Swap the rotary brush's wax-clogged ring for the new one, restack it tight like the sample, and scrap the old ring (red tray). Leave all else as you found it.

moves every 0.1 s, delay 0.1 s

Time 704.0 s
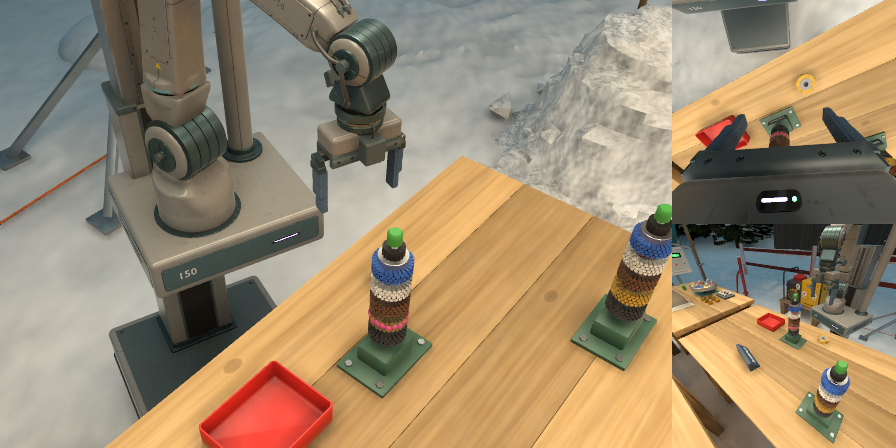C541 R506664451500600500588500548110e438580501

hold
R500497499
R500493497
R499484492
R499474487500500500492
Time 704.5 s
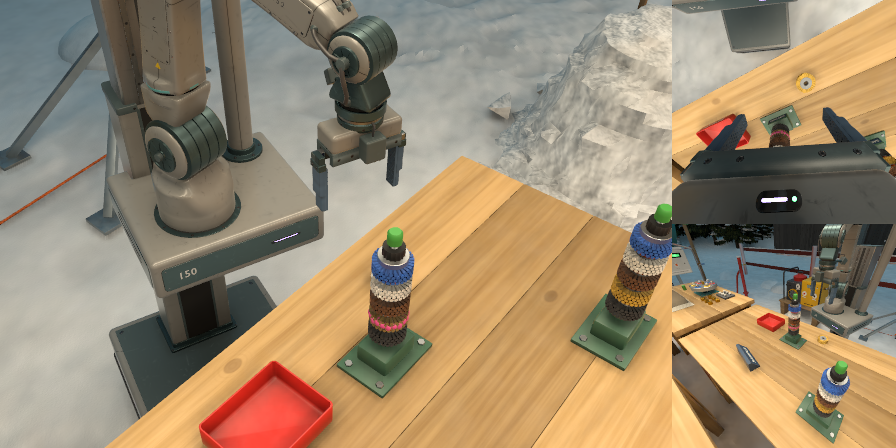C541 R506661449500600500588500548110e437580501

R500465480
R503460472500500500479
R508462464
R513468459500500500481
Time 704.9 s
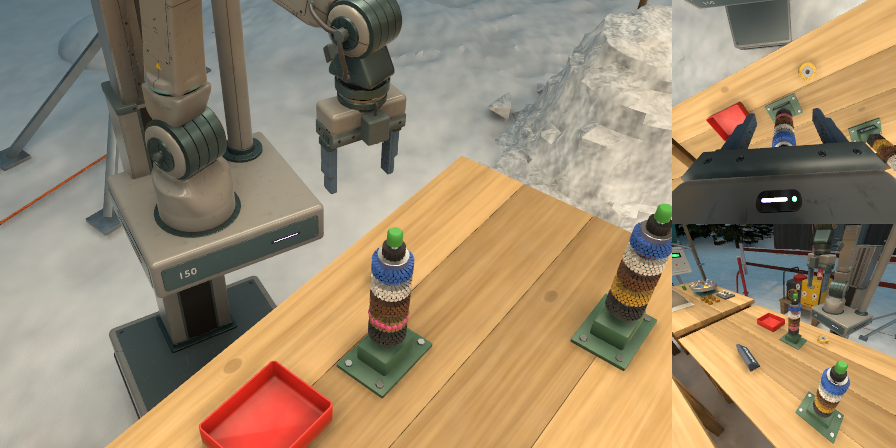C541 R507644437500600500588500548066e441581498

R516478459
R517487462500500500493
R515494471
R510498480
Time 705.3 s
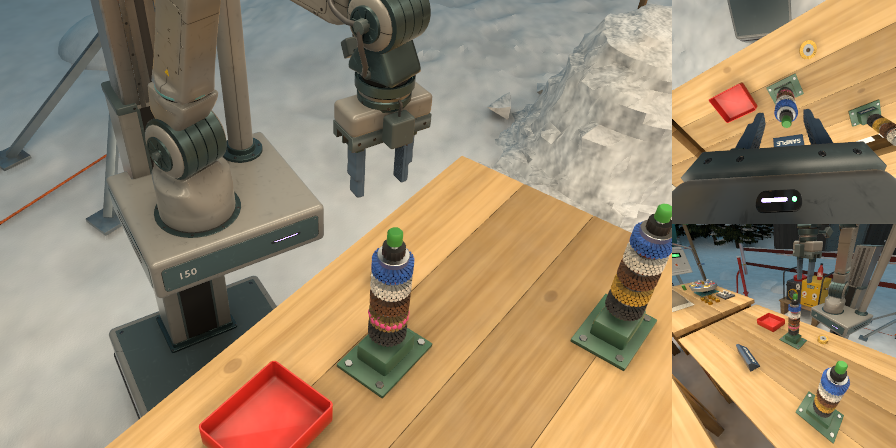C541 R513639423500600500588500548055e451584487

R505499490
hold
hold
R500500500
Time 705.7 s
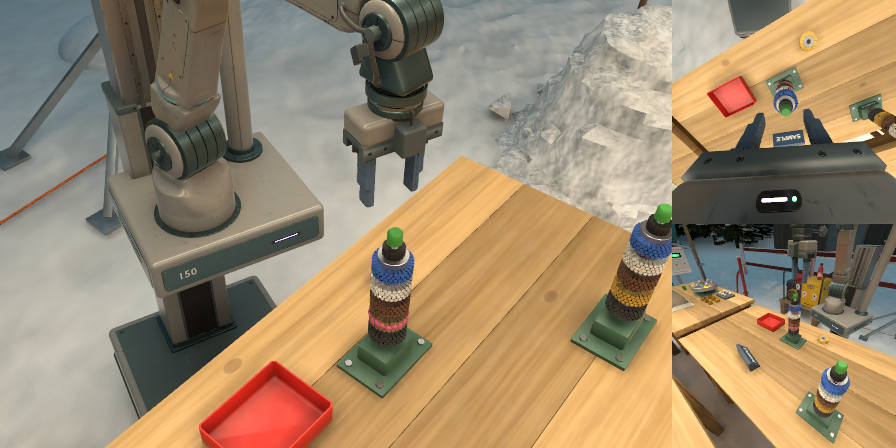C541 R514639421500600500588500548055e453585485

hold
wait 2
R501504498500500500497
R502510496500500500491
R505519493
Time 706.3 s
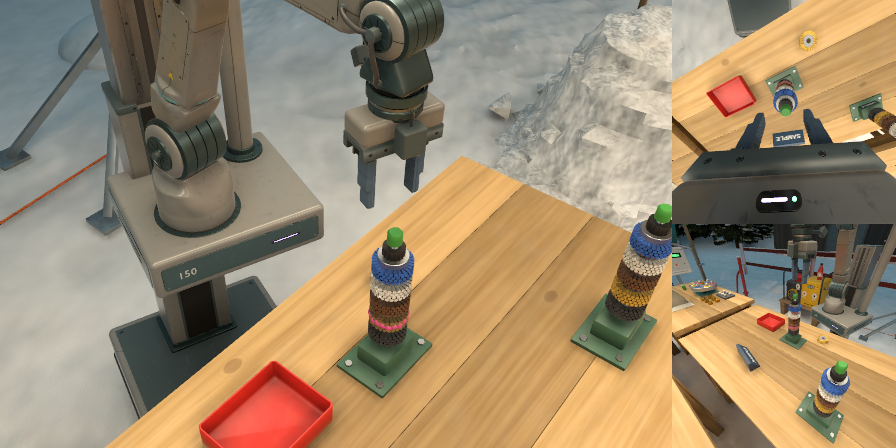C541 R515641421500600499588500548046e454585485

R506526492501500500492
R506529492
R504528494500500500497
R501521498
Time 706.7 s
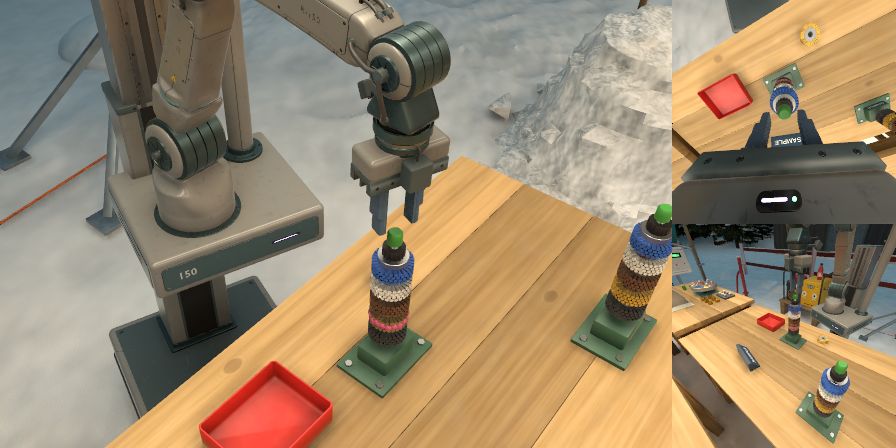C541 R517651418500600500588500548035e457586482

R500514500
R500507500
R500503500
R500501500
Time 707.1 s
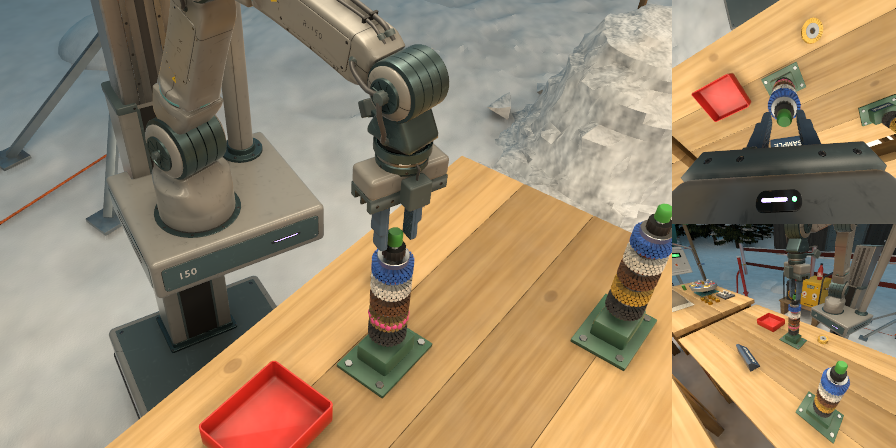C541 R517656417500600500588500548035e457586481

hold
R500500500500500500465
hold
hold
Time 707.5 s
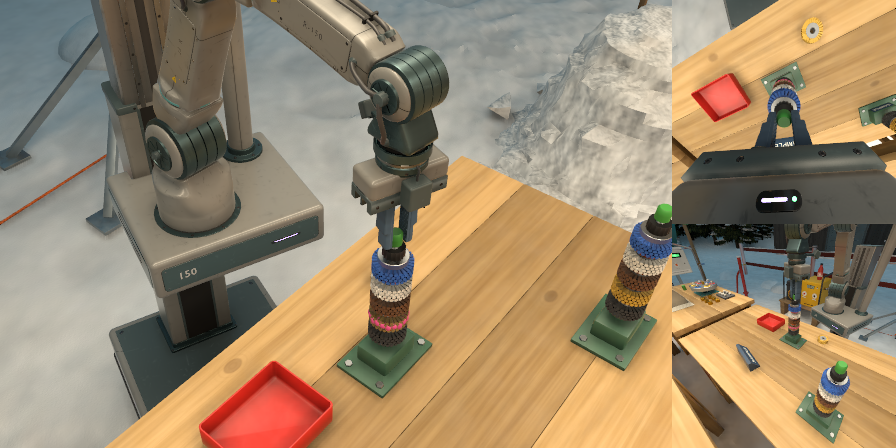C541 R517656418500600500588500548020e457586481

hold
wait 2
R500495500
R500489500
R500481500
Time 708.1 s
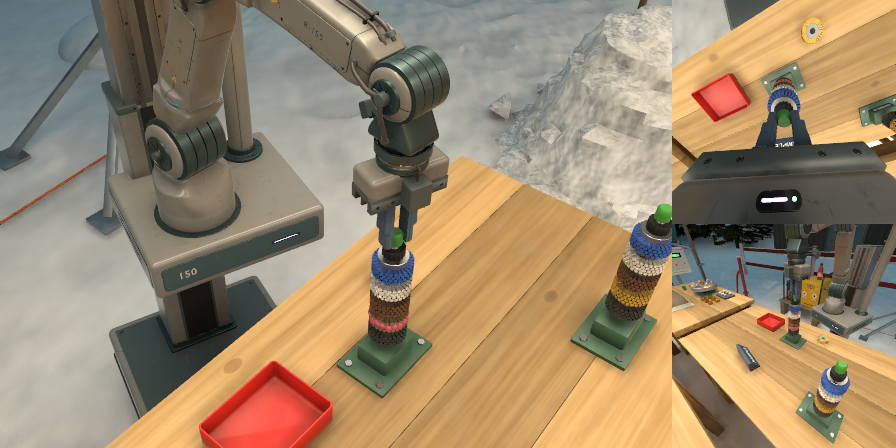C541 R517656418499600501588500548020e457587481

R500473500
R499478501500501500500
R498484502500502500500
R495493507500504500500
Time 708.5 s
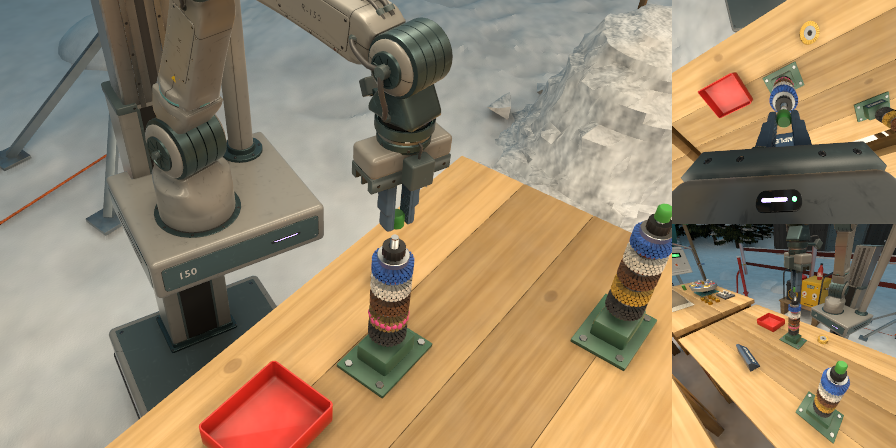C541 R517646418500600500588500547019e456586482

R492503512500507500500
R487518518500511500500
R483529524500515500500
R479539529500519500500
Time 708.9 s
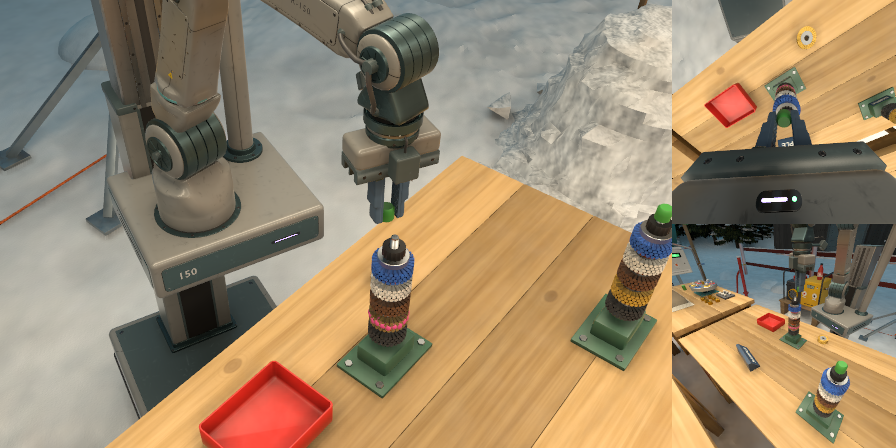C541 R512652425500600500594500534019e451583488

R479546531500521500500
R480552530500522500500
R483555527500521500500
R488558522501520500500
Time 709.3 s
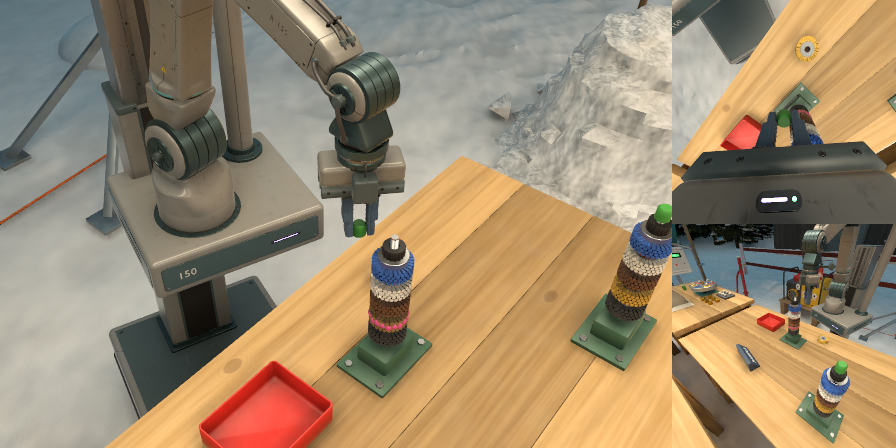C541 R504675438500600499600500501019e445582494

R492560518501520500500
R494561515500519500500
R495559514500518500500
R496552511500514500500
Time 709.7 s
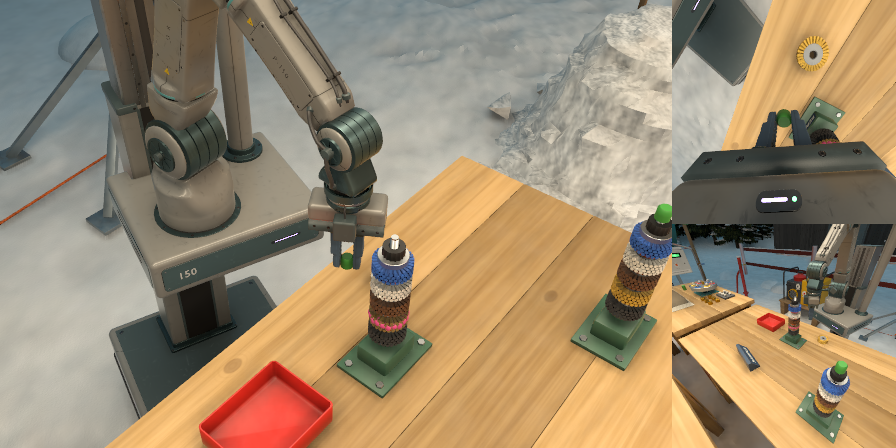C541 R502697443500600500598500478019e451583490

R498543507500510500500
R499535504500506500500
R499530502500504500500
R499523501
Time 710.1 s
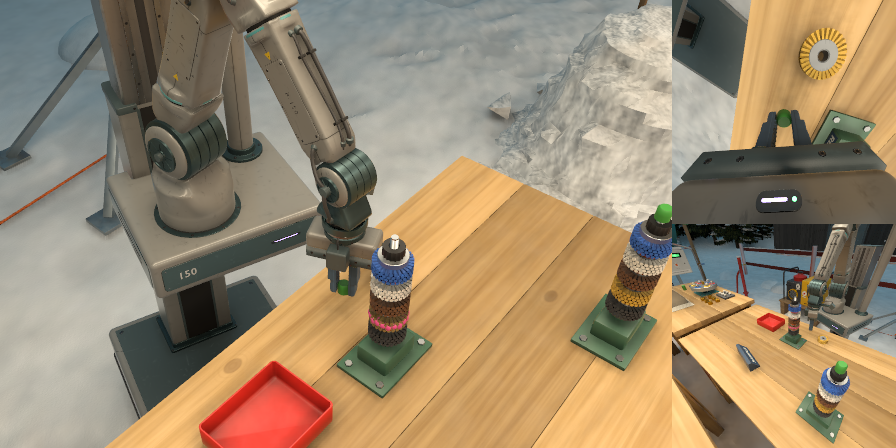C541 R501712446500600500595500468019e459586484

R500516500
R500508500
R500504500500500500516
hold
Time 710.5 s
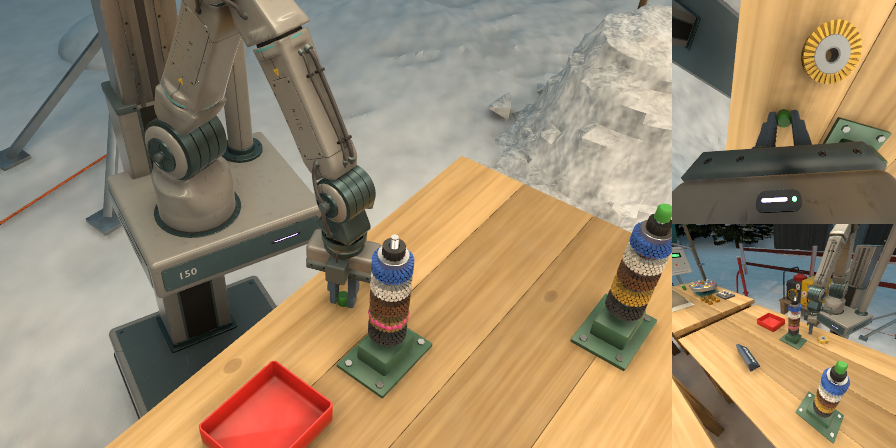C541 R501717446500600500594500467035e462588482

hold
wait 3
R500494500500500500503
R500486500500500500508
R499473500500502500500
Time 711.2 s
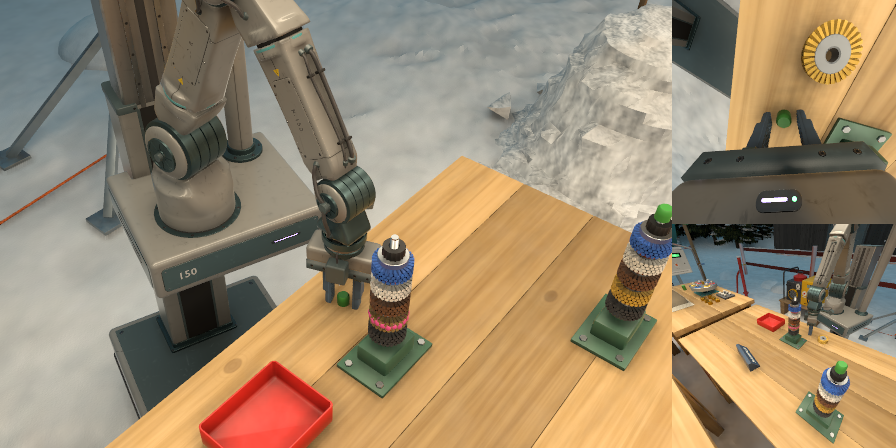C541 R501714446500600500594500467043e460587483

R498463500500505500500
R497450500500510500500
R496442500500515500500
R495437500500518500500
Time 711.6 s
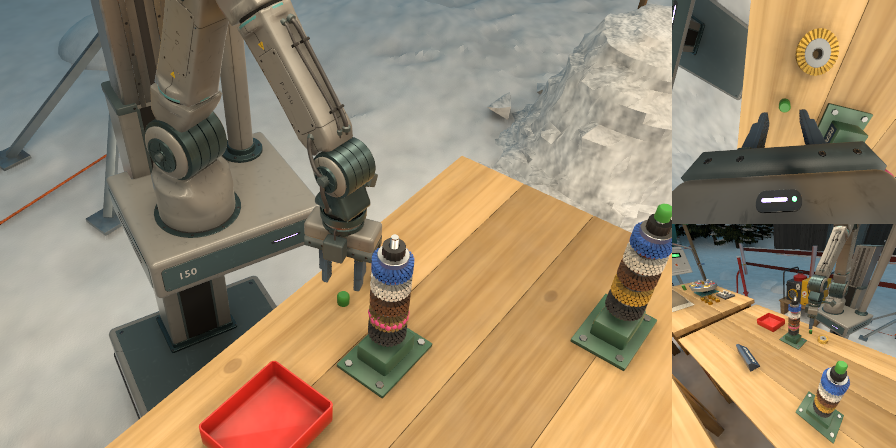C541 R500696446500600500589500455043e449582492

R495437499500520500503
R499438494500524501500
R504440489501529501500
R509445483501532500500
